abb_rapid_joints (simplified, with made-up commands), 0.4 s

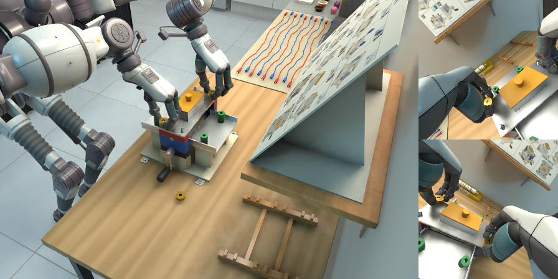R joints 149 46 -102 127 69 -82 90, 666 -96 977, 1 1 -100, 99 -11 1, 15, tips 22 41 152, 33 77 154, 9 77 153. L joints 140 46 -92 117 69 -76 65, 728 92 976, -1 2 -100, -99 16 1, 15, tips 21 -41 152, 34 -77 154, 9 -76 154. Torso joints 286. Base. Camera 1121 -716 1607, -32 65 -68, 89 45 1
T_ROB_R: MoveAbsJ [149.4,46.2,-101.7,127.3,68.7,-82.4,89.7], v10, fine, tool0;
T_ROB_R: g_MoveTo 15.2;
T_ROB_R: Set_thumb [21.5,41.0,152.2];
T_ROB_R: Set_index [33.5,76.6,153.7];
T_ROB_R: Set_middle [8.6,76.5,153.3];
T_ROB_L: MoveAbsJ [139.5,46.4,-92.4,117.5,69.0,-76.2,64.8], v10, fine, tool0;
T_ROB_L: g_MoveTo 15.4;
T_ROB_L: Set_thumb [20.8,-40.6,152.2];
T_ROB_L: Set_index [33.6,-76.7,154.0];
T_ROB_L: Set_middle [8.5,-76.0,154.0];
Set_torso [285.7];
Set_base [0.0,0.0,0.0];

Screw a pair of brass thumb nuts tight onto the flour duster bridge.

T_ROB_R: MoveAbsJ [149.9,34.6,-102.7,120.4,78.9,-105.0,128.3], v150, fine, tool0;
T_ROB_R: g_MoveTo 2.0;
T_ROB_R: Set_thumb [21.7,42.8,152.3];
T_ROB_R: Set_index [33.3,75.8,153.8];
T_ROB_R: Set_middle [8.6,75.4,153.3];
T_ROB_L: MoveAbsJ [135.4,50.5,-88.4,111.0,90.5,-60.4,14.4], v80, fine, tool0;
T_ROB_L: g_MoveTo 1.6;
T_ROB_L: Set_thumb [20.6,-42.0,152.3];
T_ROB_L: Set_index [33.1,-75.5,154.0];
T_ROB_L: Set_middle [8.0,-75.0,154.0];
Set_torso [284.0];
Set_base [0.1,0.0,0.0];
